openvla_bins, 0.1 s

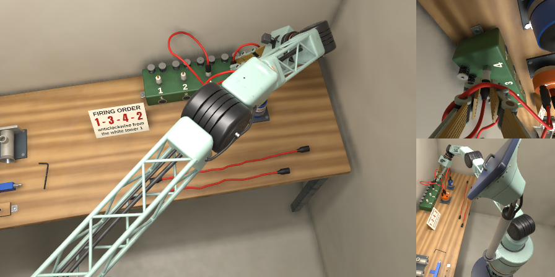R 107 -258 1503, -60 7 79, -37 86 -36, 19. Base. Camera 1438, 0 -37 -93

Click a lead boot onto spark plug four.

128 128 128 128 128 129 44 128 128 128
